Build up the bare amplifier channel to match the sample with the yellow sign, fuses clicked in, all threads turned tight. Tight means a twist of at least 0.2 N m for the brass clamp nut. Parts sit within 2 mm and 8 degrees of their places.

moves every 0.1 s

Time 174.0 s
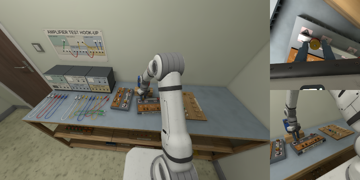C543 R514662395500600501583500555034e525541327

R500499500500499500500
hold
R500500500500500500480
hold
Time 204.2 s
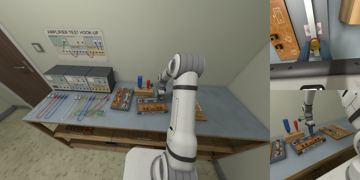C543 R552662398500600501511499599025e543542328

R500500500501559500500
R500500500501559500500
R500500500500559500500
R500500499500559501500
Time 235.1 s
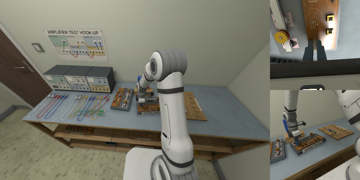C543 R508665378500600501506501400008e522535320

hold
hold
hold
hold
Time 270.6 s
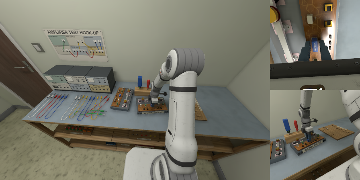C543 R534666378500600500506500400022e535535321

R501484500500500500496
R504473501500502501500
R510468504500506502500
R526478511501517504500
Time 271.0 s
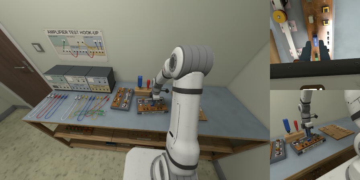C543 R535658379499600500503501400019e536530314

R542492517501527506500
R549499521501532508500
R549500521502533508500
R549500521503532507500
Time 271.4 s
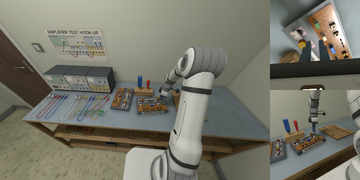C543 R553654386489599505463500407018e548533317

R550500522505532506500
R551500522506532506500
R551500522506532505500
R552500522507532504500
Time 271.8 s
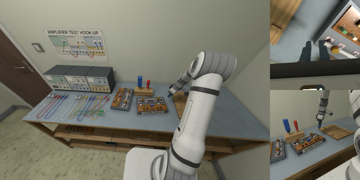C543 R578653397485597520420500440018e560538319

R552500522507532503500
R553499522508532502500
R552501522508532501500
R548510520507529501500
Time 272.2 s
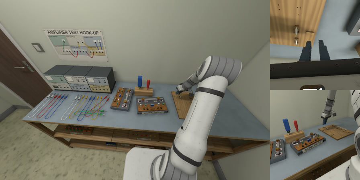C543 R601654407494593536401500484018e569543321

R541519517507525500500
R525523510504515499500
R508521504502506499500
R500514501
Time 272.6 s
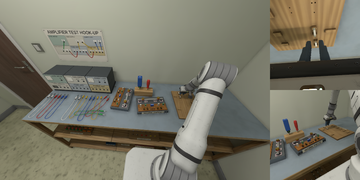C543 R613661411503591542400499508018e575550326

R499507500
hold
hold
hold
hold
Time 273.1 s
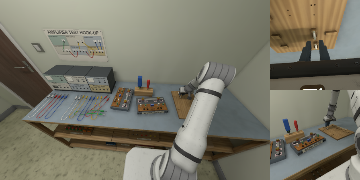C543 R613664412504591542400500509018e575550326

R500504500
R500509500
R500512500
R500511499501500499500
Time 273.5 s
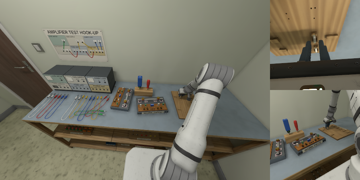C543 R613667412503591542400500509018e576552328

R500509499
R500507500
R500504500
hold
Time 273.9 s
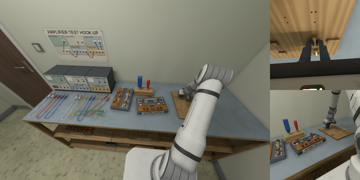C543 R613671411504590543400500509018e576554329

hold
R500499500500500500482
hold
hold
hold
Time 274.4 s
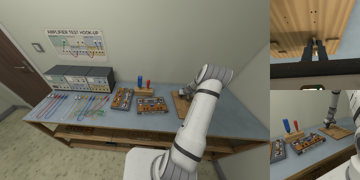C543 R613671412504590543400500509008e576554329

hold
hold
hold
hold
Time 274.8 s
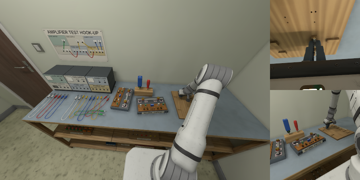C543 R613670412504590543400500509005e576554329

R500494500
R500487500
R500476499
R498468499500498500500
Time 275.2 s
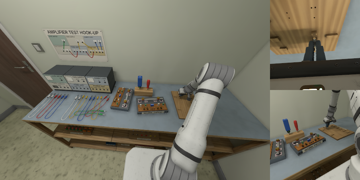C543 R613665412504590543400500509005e575551326

R485466494500492500500
R471471488499485501500
R459482483499479501500
R451494480500475500500
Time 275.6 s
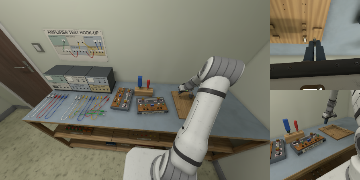C543 R605653408497590543400500493005e569541320

R448500479500474500500
R448500478500474501500
R449499478500473501500
R449500478500473501500
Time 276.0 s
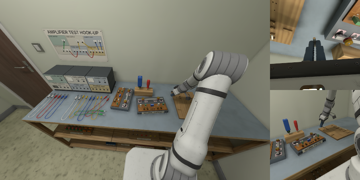C543 R579653398480590538413501451005e562535315

R449500478499473501500
R449500477499473500500
R449500477500473500500
R449500477500474501500
